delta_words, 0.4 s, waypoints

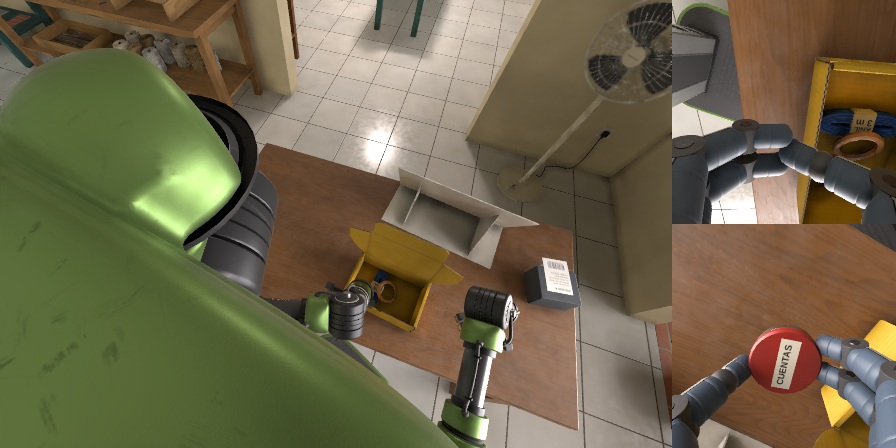R 380 806 140, 0 100 0, -99 0 -17, 45, tips 0 -31 145, 12 32 147, -12 30 146. L 54 813 177, 0 100 0, 46 0 89, 0, tips 0 6 129, 12 -3 130, -12 -3 131. Base. Camera 1725, 0 88 48, 100 0 0

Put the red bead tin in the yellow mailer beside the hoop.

R left 100 away 40 ccw 34 close 14t500511497i500489498m500491498 L left 1 away 1 ccw 1 tipleft 1t500499500i500500500m500500500 B500500500
